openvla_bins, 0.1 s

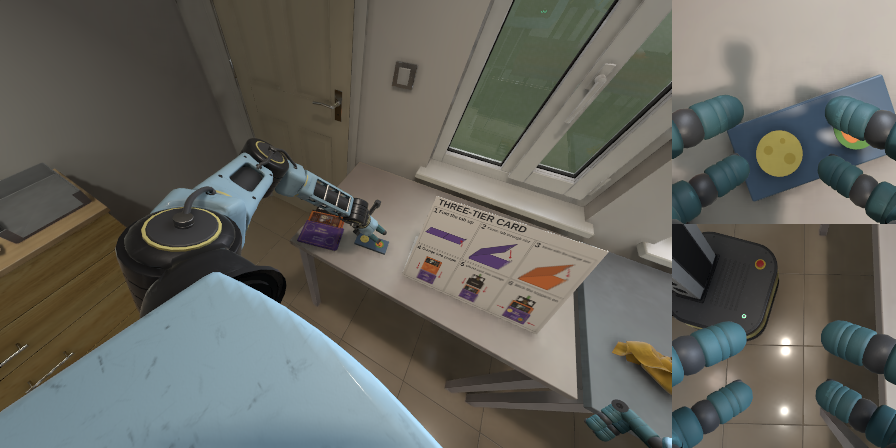R 409 359 368, -54 24 81, 50 -68 53, 34, tips 19 -25 109, 19 25 109, -19 25 110, -19 -25 110. L 130 25 860, 33 28 90, 72 54 -43, 37, tips 19 27 111, 19 -27 111, -19 -27 111, -19 27 111. Base. Head 46 52. Camera 745, 0 -62 -79

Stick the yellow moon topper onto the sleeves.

128 128 128 128 128 128 76 128 128 128 128 128 128 128 128 128 128 128 128 128 130 131 128 128 128 84 128 128 128 128 128 128 128 128 128 128 128 128 128 128 128 128 128
